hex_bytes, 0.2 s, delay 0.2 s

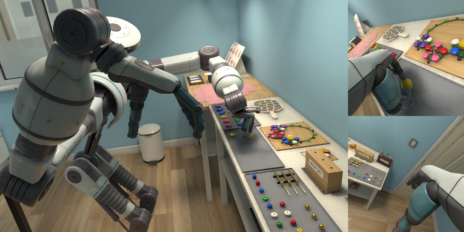R -55 246 543, 0 100 0, 99 0 -15, 119, tips 21 -14 152, 30 130 154, 6 130 155. L 289 662 1265, 0 100 0, -46 0 -89, 12, tips 24 -34 133, 26 -79 135, 9 -55 85. Camera 1546, -5 37 93, 99 13 0

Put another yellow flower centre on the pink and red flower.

801801800800800800000800800800800800800800800800A167957E07F280A503FFF8007EC7FB80080E7FC8008017F0
